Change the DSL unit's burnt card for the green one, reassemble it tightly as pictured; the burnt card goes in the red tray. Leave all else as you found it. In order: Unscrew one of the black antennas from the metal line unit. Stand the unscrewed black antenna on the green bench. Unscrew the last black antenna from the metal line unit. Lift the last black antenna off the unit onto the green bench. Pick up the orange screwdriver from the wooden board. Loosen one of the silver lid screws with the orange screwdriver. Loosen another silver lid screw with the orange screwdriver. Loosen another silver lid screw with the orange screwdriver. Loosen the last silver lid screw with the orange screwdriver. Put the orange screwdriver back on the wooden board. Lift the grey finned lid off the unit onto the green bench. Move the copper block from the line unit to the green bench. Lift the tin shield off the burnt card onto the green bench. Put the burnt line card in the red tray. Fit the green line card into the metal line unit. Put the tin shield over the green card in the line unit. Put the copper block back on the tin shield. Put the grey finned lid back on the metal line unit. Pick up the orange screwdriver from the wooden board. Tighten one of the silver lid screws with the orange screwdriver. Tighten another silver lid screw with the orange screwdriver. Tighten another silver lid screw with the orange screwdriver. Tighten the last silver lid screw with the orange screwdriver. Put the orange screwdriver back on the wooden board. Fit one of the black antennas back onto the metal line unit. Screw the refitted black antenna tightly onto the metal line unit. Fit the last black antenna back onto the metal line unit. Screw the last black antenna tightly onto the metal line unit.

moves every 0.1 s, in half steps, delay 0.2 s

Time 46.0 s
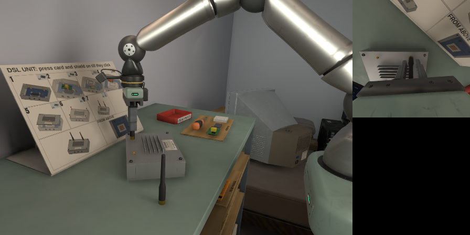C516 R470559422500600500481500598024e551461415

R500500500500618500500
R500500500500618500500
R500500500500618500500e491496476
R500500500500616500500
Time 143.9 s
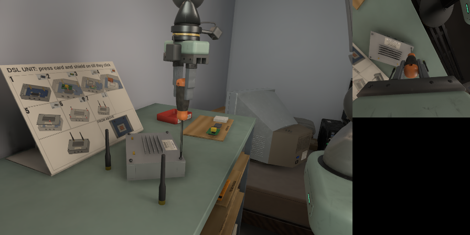C516 R507528391500600500561500421031e589431388

R501506499500390500500
R501506499500384500500
R500506500500384500500
R500506500500384500500
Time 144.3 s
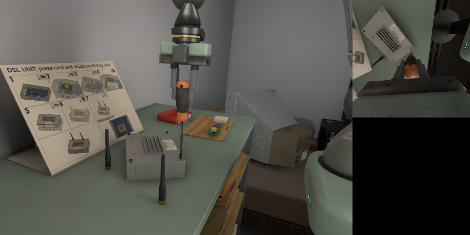C516 R507529390500600500594500466031e589432390

R503506500500384500500e502502520
R503506500500384500500
R501506501500384500500
R501506501500384500500
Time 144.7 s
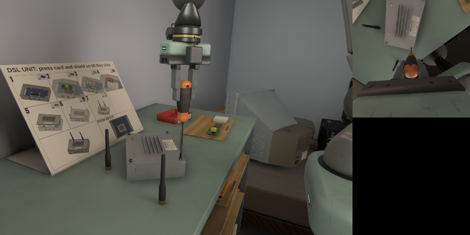C516 R507529390500600500580500559031e589432393

R501506501500386500500e503506527
R501506501501386501500
R500506503499384501500
R500506503499384501500e500510541
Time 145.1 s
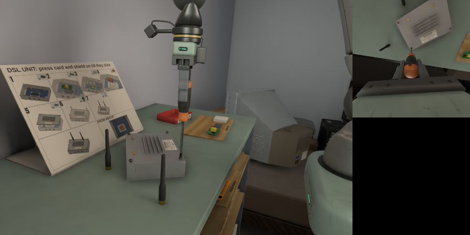C516 R507528390500600500517500599031e589433397

R500506503500384500500
R499506501499384501500
R499506501499384501500e499524558
R499506501499384501500
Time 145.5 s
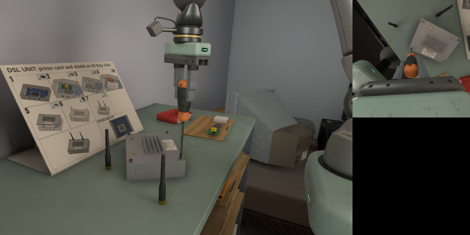C516 R507528391501600500436500576031e589435405

R499506501499386501500
R499506501499384501500e490538572
R499504501499384501500
R499500501497398500500
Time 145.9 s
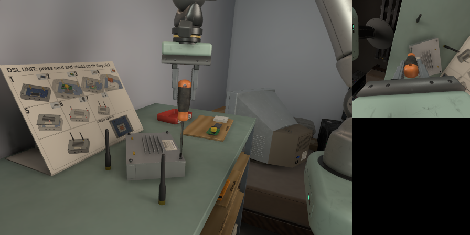C516 R507528391501600501401501489031e588440417

R500492500499468501500
R500484500499542501500
R501486499500588500500
R501496499500610500500e512462437
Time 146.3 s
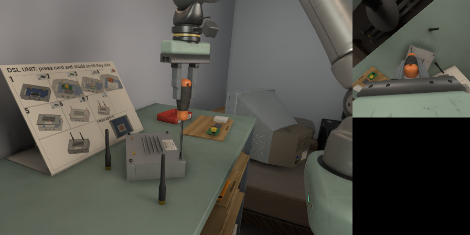C516 R507527391500600500415500448031e587447428

R501500499500616500500
R501500499500616500500
R500498497500618500500
R501498499500618500500
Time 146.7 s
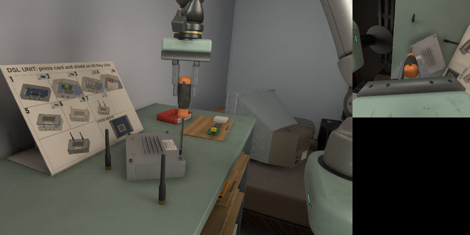C516 R507526391500600500404500527031e590439415

R500500500500616500500e500486456
R499500499500616500500
R499500499500616500500
R500500497500618500500
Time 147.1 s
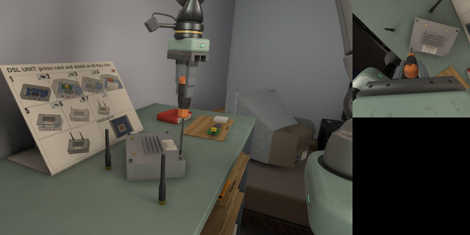C516 R507526391500600500451500587031e591434402

R500500500500618500500
R497500500500616500500
R497500500500616500500e496500490
R499500501500618500500
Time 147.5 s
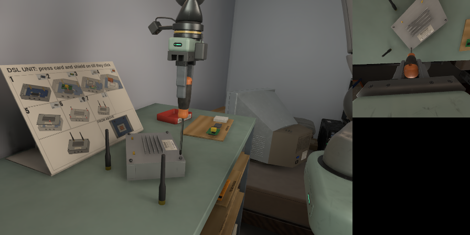C516 R507526390500600500548500588031e590432394

R499500501499618501500
R499500499499618501500
R500500500500616500500
R499500501500616500500
